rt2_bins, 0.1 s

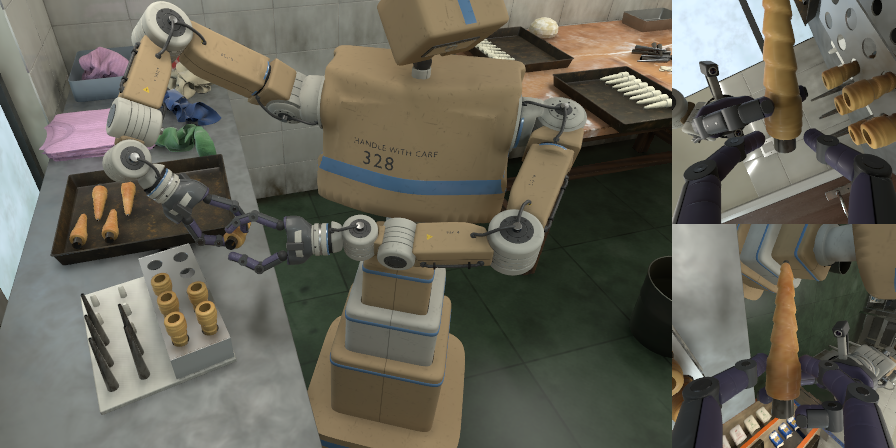R 346 -300 225, -20 66 -72, -35 64 68, 25, tips 0 -21 145, 0 21 146. L 379 -286 235, 23 -97 -6, 34 14 -93, 36, tips 0 27 146, 0 -26 146. Base. Camera 1025 70 863, -75 -19 -63, -24 97 0

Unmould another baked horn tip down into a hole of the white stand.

0 128 128 128 128 128 128 233 128 128 128 128 128 128 128 128 128 128 128 128 200 128 128 128 128 128 128 128 128 128
